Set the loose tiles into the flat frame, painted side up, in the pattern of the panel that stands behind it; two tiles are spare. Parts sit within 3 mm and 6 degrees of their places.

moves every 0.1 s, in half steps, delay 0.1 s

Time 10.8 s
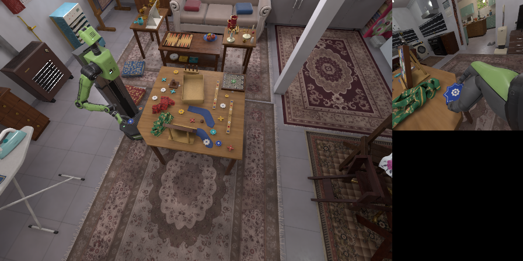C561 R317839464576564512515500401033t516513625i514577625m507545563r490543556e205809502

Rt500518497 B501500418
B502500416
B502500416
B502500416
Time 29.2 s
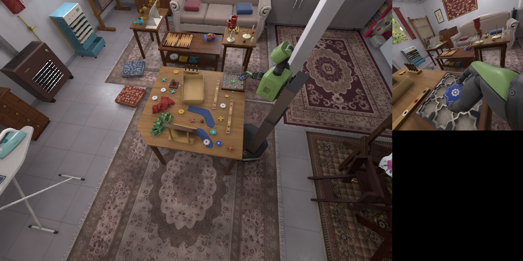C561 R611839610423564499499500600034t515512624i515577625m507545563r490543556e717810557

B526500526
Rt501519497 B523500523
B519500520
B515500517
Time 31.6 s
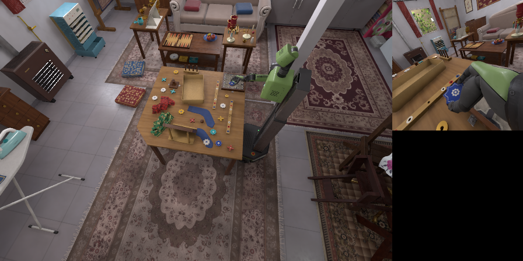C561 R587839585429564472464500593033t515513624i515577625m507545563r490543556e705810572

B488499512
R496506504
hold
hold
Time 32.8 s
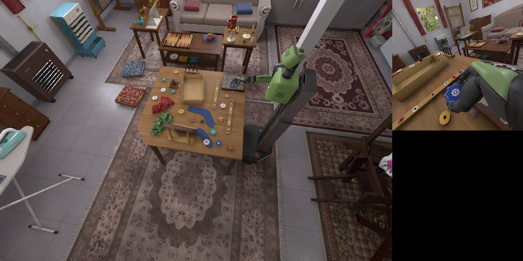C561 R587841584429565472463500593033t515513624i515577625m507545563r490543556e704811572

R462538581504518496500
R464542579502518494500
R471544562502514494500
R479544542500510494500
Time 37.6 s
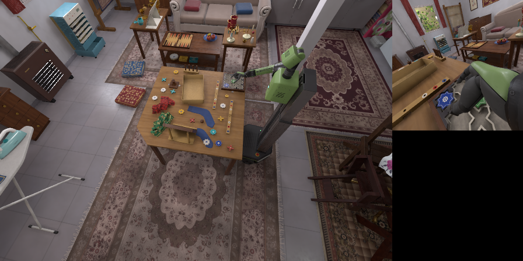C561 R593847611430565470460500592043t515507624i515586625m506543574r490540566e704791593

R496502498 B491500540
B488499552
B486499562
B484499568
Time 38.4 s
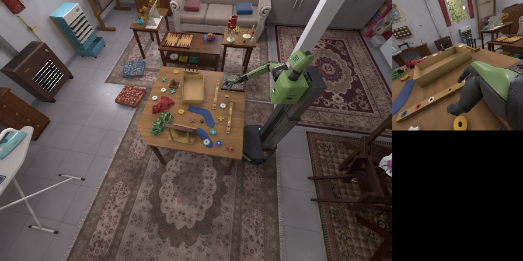C561 R566846575444565448431500573043t515507624i515586625m506543574r490540566e679792596

B485499565
B487499557
B490499545
B492500533
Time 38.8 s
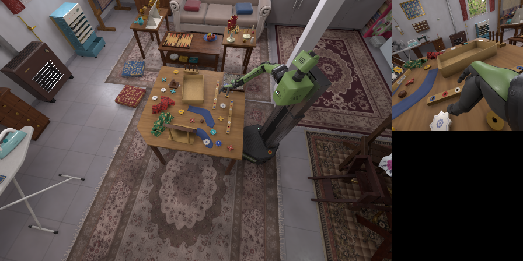C561 R557846550456565438418500557043t515507624i515586625m506543574r490540566e661792593

R498504500 B495500520
R498504502
hold
hold
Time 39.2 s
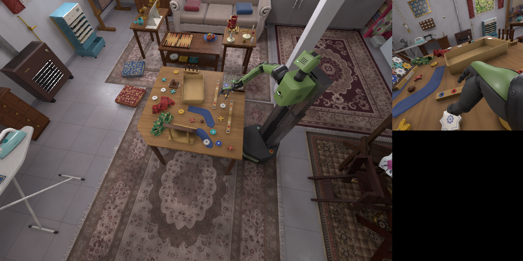C561 R556846546458565436416500554043t515507624i515586625m506543574r490540566e658791593

hold
hold
R513514493502498498500t500494500i500506500
R527526488504498494500t500489500i500512500
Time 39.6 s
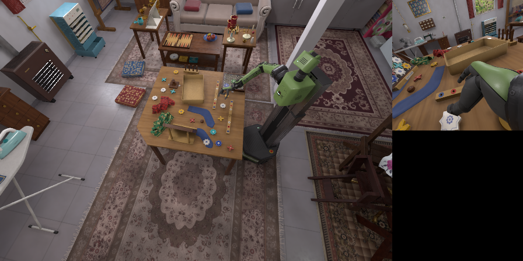C561 R556847546459565436416500554043t515507624i515586625m506543574r490540566e659791593

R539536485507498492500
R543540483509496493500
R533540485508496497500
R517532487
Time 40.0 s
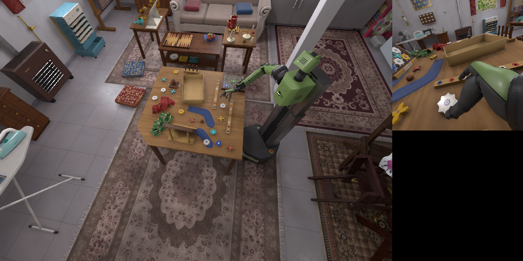C561 R565855543463570439415501552060t515496624i515598625m506543574r490540566e665796589

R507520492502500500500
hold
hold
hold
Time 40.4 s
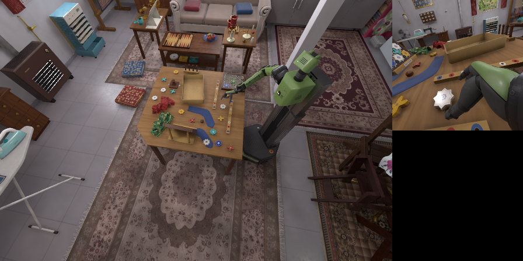C561 R566857542463571440415500552060t515496624i515598625m506543574r490540566e667798588

hold
hold
R497500482500502500500
R499498462502504500500
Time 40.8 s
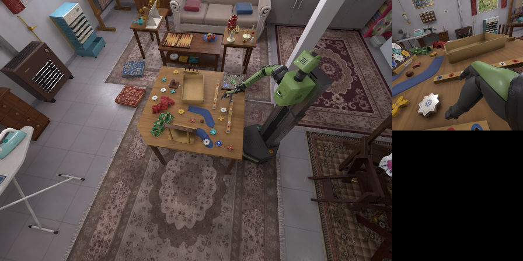C561 R566857541463571440415500553060t515496624i515598625m506543574r490540566e667799587

R500496448502506500500
R500496444500506500500
R498504454
R496510468500504500500
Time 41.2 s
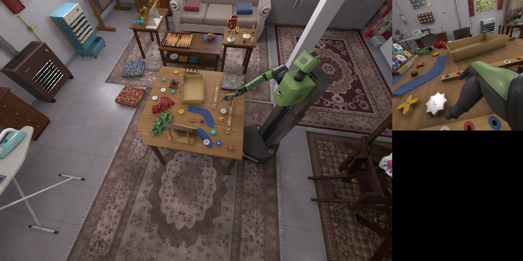C561 R566856530460571442417499556060t515496624i515598625m506543574r490540566e670809577

R499510484
hold
hold
hold
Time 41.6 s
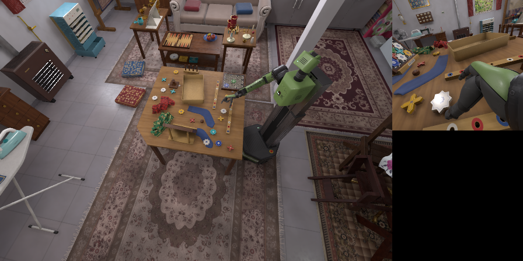C561 R565857528460571442418500557060t515496624i515598625m506543574r490540566e671812574

hold
hold
R502502498500500500500
hold
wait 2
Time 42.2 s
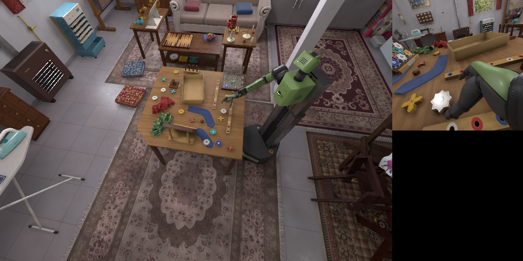C561 R566857528460571442418500557060t515496624i515598625m506543574r490540566e671812574

R488512473t500505500i500495500
R478522448500502502500
R475530440t500505500i500495500
R478536450t500505500i500495500
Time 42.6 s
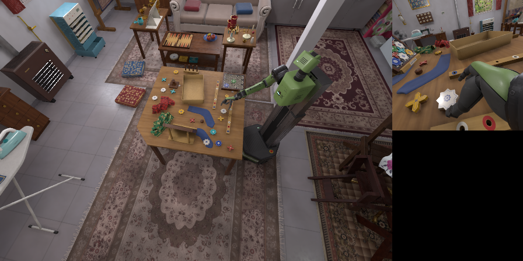C561 R562861520459571442418500557053t515501624i515593625m506543574r490540566e670820561

R486534469t500505500i500495500
R495528486500500500500t500505500i500495500
R500520496t500505500i500495500
R500512500500500500500t500505500i500495500
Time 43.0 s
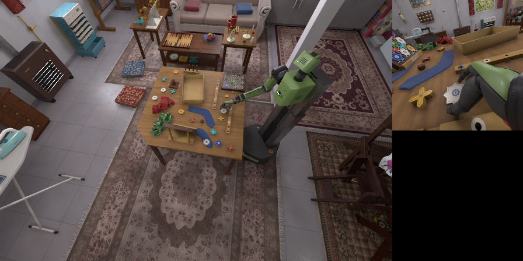C561 R560867515460571442418500557044t515506624i515587625m506543574r490540566e669824554

Rt500504500i500495500
Rt500504500i500495500
Rt500504500i500495500
Rt500504500i500495500
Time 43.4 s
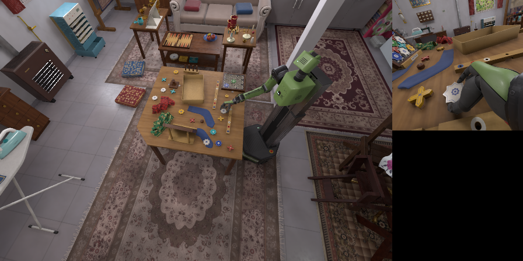C561 R560867516460571442418500557037t515511624i516581625m506543574r490540566e669824553

Rt500499500i499500500
Rt500505500i500494500r500500499
Rt501512499i501488499m500500497r500500497
Rt501518498i502483497
Rm500500497r500500497
Rt501519498i502482497m500500497r500500497
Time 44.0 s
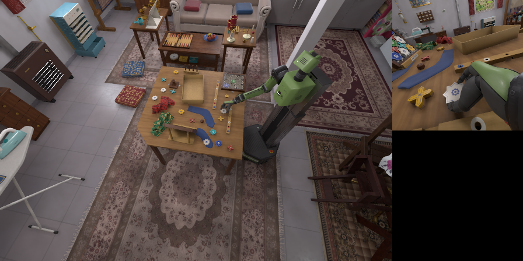C561 R560867516460571442418500557033t515513624i515578625m507544571r490540563e669824553

R502500498t501519497i501482497m500500497
R502490498m500500497r500500497
R498480502m500500497r500500497
R489466513500504500500
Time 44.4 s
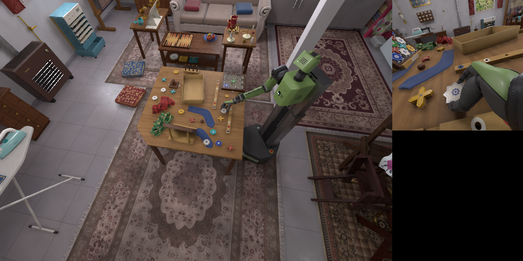C561 R560865515460571442418500557032t515514624i515578625m507544568r490540560e669824554

R480454529498510498500m500500497r500501498
R466452548498516498500
R455456561498518500500
R449460568498520502500m500501498r500501499
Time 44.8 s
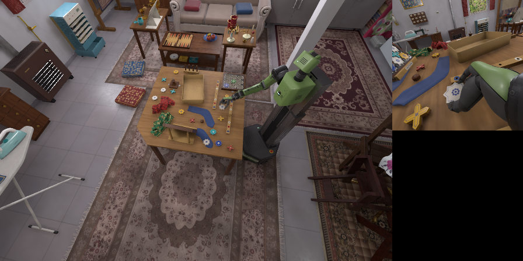C561 R554856523456571445423501564032t515514624i515578625m507544565r490541557e665821561

R446464572498520504500
R446466574498520504500
R446466574498522506500r499501499
R446466572498522506500
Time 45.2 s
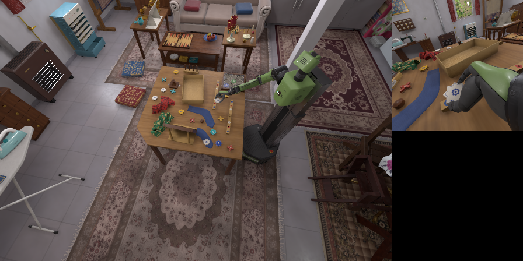C561 R543848539446568451433501575033t515514624i515578625m507545563r490542557e655814571

R446468570498522506500
R455472561498520506500
R464474547498516506500
R480484527
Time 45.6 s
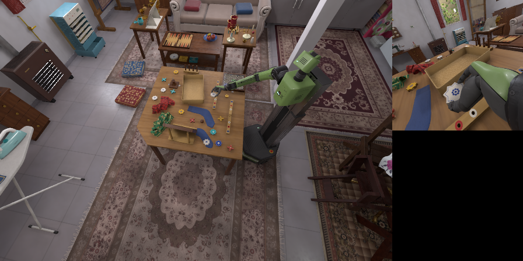C561 R532841553437565458445500584033t515514624i515578625m507545563r489543556e647809576

hold
R500502500
hold
hold
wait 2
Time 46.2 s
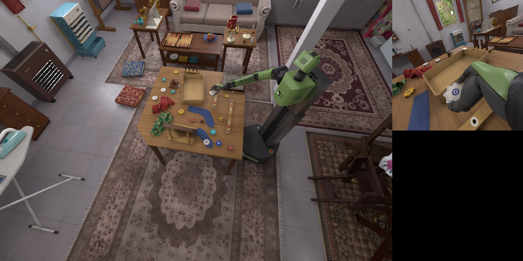C561 R530839556435564459447500585033t515514624i515578625m507545563r489543556e645807577

R502504496
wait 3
B497500499
B487500496
Rt500518498 B472500491
B458500486
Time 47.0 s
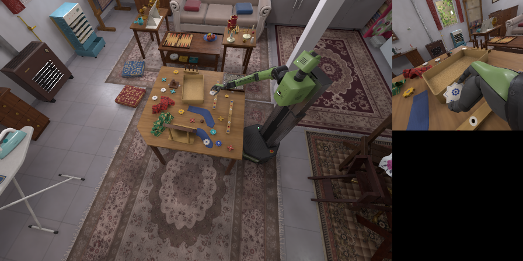C561 R531840557435565460447500585033t515514624i515578625m507545563r489543556e647807578

B448501482
B442501480
B440501480
B441501481
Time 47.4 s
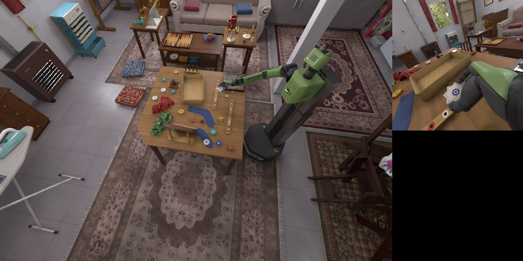C561 R560839572433564464452500588033t514514624i515578625m507545563r489543556e680807587

B446501481
B455501485
B468500489
B482500495
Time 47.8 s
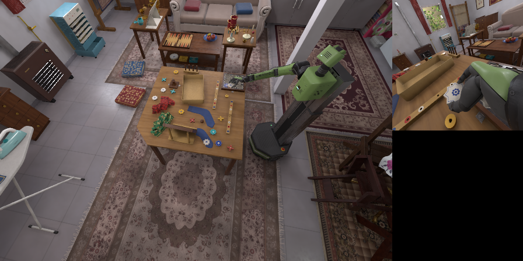C561 R587838585431564467457500590033t514514624i515578625m507545563r489543556e704807593

hold
hold
Rt503518497
hold
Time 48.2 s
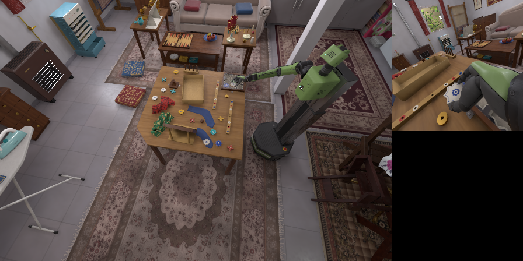C561 R589839586431564468458500591033t514514624i515578625m507545563r489543556e706807593

hold
hold
R497512518502504500500
R489520541502508498500
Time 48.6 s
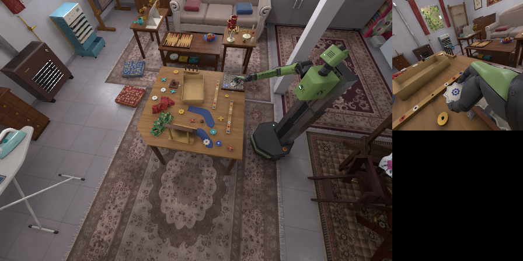C561 R589839586431564468458500591033t515514624i515578625m507545563r489543556e705807593

R483526565502510498500
R482530583504514498500
R479530593504516498500
R477528592504516498500
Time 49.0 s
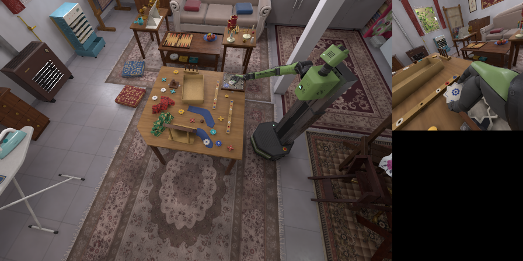C561 R586844602429566475466498594033t515514624i515578625m507545563r489543556e701806594

R477532591504516498500
R479536589502516496500
R483540571500514496500
R486542551500510496500
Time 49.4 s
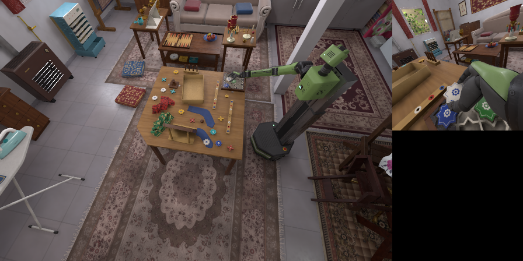C561 R581851621428568484476497597033t515514624i515578625m507545563r489543556e692806591

R492536529500506496500
R495528512498504498500
R498516504
hold
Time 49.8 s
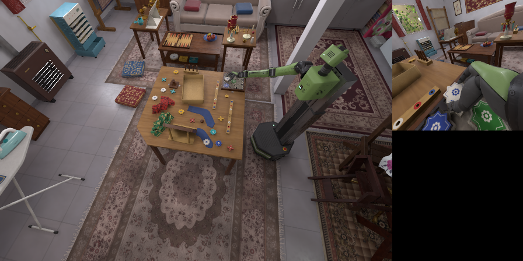C561 R580858627429569486480499598033t515514624i515578625m507545563r489543556e687806588

R498504498
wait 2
R498504498
R496504498
hold
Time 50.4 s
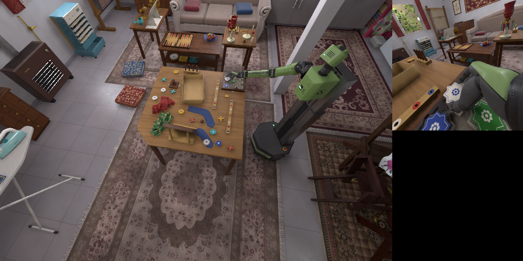C561 R580858627429569486480499598033t515514624i515578625m507545563r489543556e686806588

R496506498
Rt500518498
hold
hold
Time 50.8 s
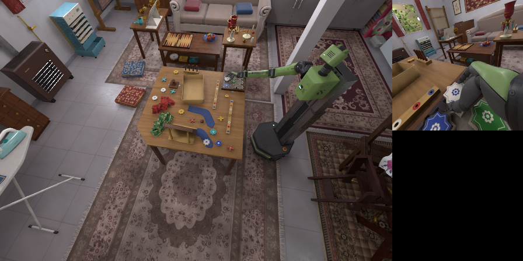C561 R579858627429569486480499598033t514514624i515578625m507545563r489543556e686806587

R500516496500500498500
R502526496500498498500
R500526496
R498518498
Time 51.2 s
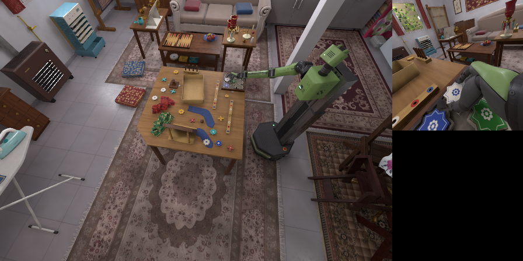C561 R580861627430569486479499598033t514514624i515578625m507545563r489543556e685807586

R498510498500500500500
R498506498
Rt502518497
hold
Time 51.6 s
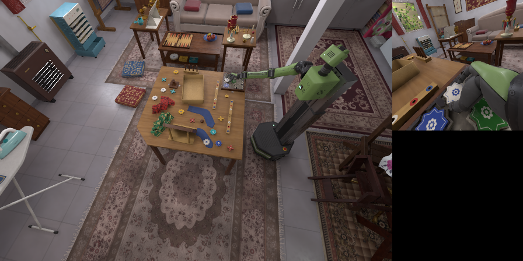C561 R580862627429569485479499598033t514514624i515578625m507545563r489543556e684807586

Rt502514498i502486498
Rt500505500i500495500
R498504500t500499500i500501500
Rt500498500i500502500
R498502498t500497500i500504500
R498496498t500497500i500506500
